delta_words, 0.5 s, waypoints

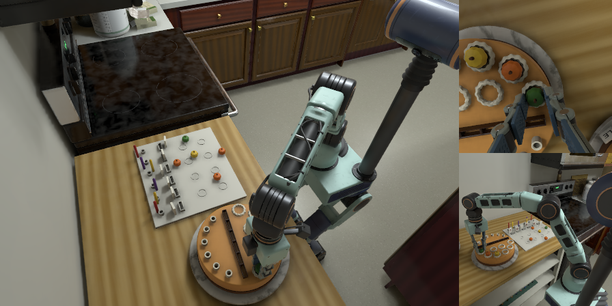R 86 769 301, 0 100 -1, 37 -1 -93, 27. Base. Camera 1759, 1 75 66, 100 -1 0

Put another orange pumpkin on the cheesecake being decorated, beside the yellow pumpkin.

R up 1 tipaway 0 open 15 B500500500
